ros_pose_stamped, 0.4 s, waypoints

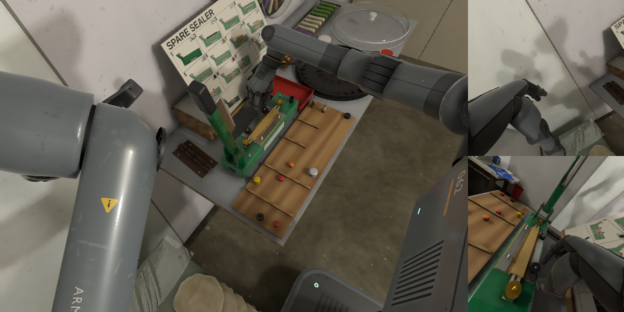R 600 -403 935, 0 6 -100, 24 97 6, 16, tips 17 24 124, 26 69 125, 6 44 75, -13 40 67. L 584 167 1311, 0 0 -100, -100 0 0, 96, tips 17 13 122, 29 -106 123, 6 -107 125, -18 -107 121. Base. Camera 265 214 1660, 34 -44 -83, -85 -53 -7
right_pose: {position: {x: 0.5996, y: -0.4026, z: 0.9347}, orientation: {x: -0.123, y: -0.992, z: -0.031, w: 0.005}}
right_gripper: {position: 0.0156}
right_thumb: {thumb_x: 0.0173, thumb_y: 0.0245, thumb_z: 0.1237}
right_index: {index_x: 0.0255, index_y: 0.0692, index_z: 0.1250}
right_middle: {middle_x: 0.0056, middle_y: 0.0440, middle_z: 0.0748}
right_ring: {ring_x: -0.0131, ring_y: 0.0405, ring_z: 0.0667}
left_pose: {position: {x: 0.5844, y: 0.1675, z: 1.3112}, orientation: {x: 0.708, y: -0.707, z: 0.001, w: 0.000}}
left_gripper: {position: 0.0960}
left_thumb: {thumb_x: 0.0169, thumb_y: 0.0127, thumb_z: 0.1220}
left_index: {index_x: 0.0291, index_y: -0.1060, index_z: 0.1235}
left_middle: {middle_x: 0.0056, middle_y: -0.1069, middle_z: 0.1246}
left_ring: {ring_x: -0.0180, ring_y: -0.1070, ring_z: 0.1210}
base: {forward: 0.0000, left: 0.0000, turn_left: 0.000}

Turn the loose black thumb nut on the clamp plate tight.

right_pose: {position: {x: 0.5693, y: -0.3994, z: 0.9346}, orientation: {x: -0.128, y: -0.991, z: -0.026, w: 0.001}}
right_gripper: {position: 0.0148}
right_thumb: {thumb_x: 0.0167, thumb_y: 0.0243, thumb_z: 0.1237}
right_index: {index_x: 0.0253, index_y: 0.0679, index_z: 0.1246}
right_middle: {middle_x: 0.0056, middle_y: 0.0440, middle_z: 0.0749}
right_ring: {ring_x: -0.0133, ring_y: 0.0407, ring_z: 0.0662}
left_pose: {position: {x: 0.5830, y: 0.1661, z: 1.3115}, orientation: {x: 0.707, y: -0.707, z: 0.000, w: 0.000}}
base: {forward: -0.0002, left: -0.0002, turn_left: 0.000}
